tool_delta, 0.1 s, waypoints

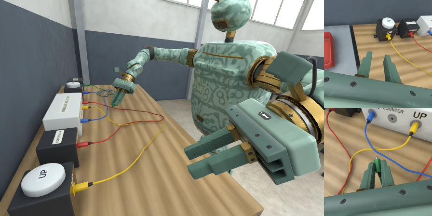R -204 289 676, -34 73 -59, -87 0 49, 14. L 65 153 169, -82 58 1, 1 -1 100, 26. Base. Camera 369, 4 40 92, 100 -10 0

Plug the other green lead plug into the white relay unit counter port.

R529505526481500520486 L500500500500499500500 B500500500
